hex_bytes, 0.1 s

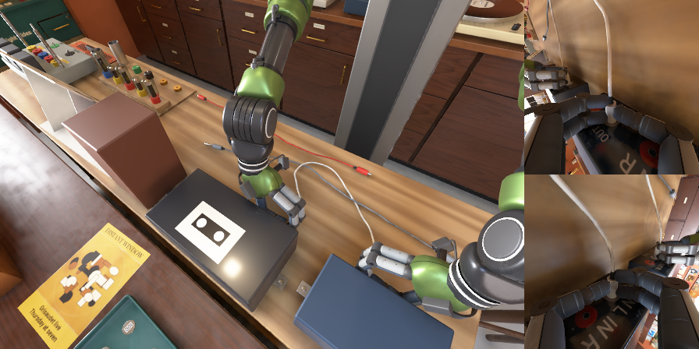R 30 465 219, 49 67 -56, 62 -71 -32, 4, tips 0 -9 126, 12 11 131, -12 11 131. L 157 465 123, -67 67 32, 47 72 -52, 4, tips 0 10 126, 12 -12 131, -12 -11 131. Base. Camera 500, -5 79 61, 100 6 0

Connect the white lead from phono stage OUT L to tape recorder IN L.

8257FD800800800800FF280080080080080080080080080081E7FF7FD800800800FFF800800800800800800800800800800800800
